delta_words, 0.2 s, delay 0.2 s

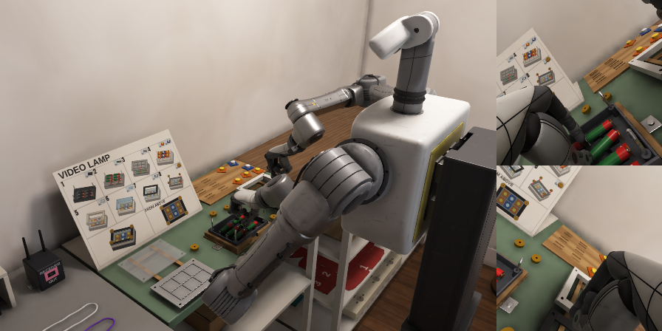R 99 712 1315, 0 100 0, -78 0 63, 0, tips 22 47 87, 19 51 134, 7 47 80, -11 43 71. L -14 779 1170, -20 97 16, 75 26 -61, 5, tips 16 -37 134, 17 -69 137, 7 -47 80, -11 -43 72. Base. Camera 830, 0 45 89, 100 -1 0

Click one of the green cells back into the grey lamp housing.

R right 0t500500500i500500500m500499501r500500500 L left 1 away 9 tipaway 0 open 1t500501500i500501500m500500500r500500499 B500500500
